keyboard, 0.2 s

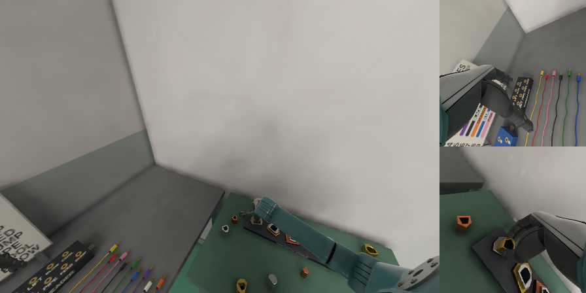R 178 640 439, 2 100 0, 22 -1 98, 29, tips 15 24 124, 24 68 125, 6 68 125. L -471 433 113, 0 100 0, 42 0 -91, 96, tips 15 12 123, 21 -106 124, 4 -106 125. Base. Head -25 30. Camera 690, 0 50 87, 100 0 0

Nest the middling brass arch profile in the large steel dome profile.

R> f2 x15
